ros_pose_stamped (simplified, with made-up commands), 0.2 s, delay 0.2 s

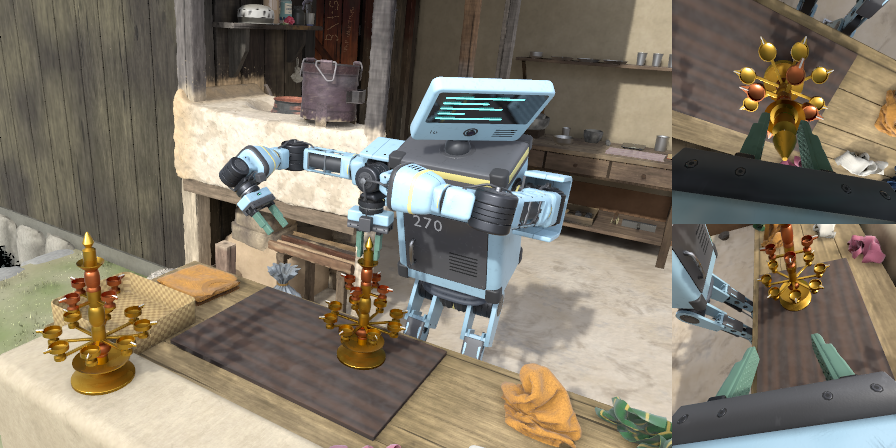R 349 -429 322, -7 73 -68, 100 9 0, 68. L 371 -102 330, -1 0 -100, -16 99 0, 36. Base. Camera 1558 531 900, -80 -50 -34, -54 84 5
right_pose: {position: {x: 0.3494, y: -0.4293, z: 0.3223}, orientation: {x: -0.620, y: -0.675, z: -0.269, w: 0.296}}
right_gripper: {position: 0.0677}
left_pose: {position: {x: 0.3709, y: -0.1017, z: 0.3303}, orientation: {x: 0.081, y: -0.997, z: -0.002, w: 0.003}}
left_gripper: {position: 0.0360}
base: {forward: 0.0000, left: 0.0000, turn_left: 0.000}

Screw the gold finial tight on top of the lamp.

right_pose: {position: {x: 0.3494, y: -0.4293, z: 0.3225}, orientation: {x: -0.621, y: -0.675, z: -0.269, w: 0.296}}
left_pose: {position: {x: 0.3709, y: -0.1016, z: 0.3300}, orientation: {x: 0.450, y: -0.893, z: -0.002, w: 0.003}}
left_gripper: {position: 0.0022}
base: {forward: 0.0000, left: -0.0002, turn_left: 0.000}
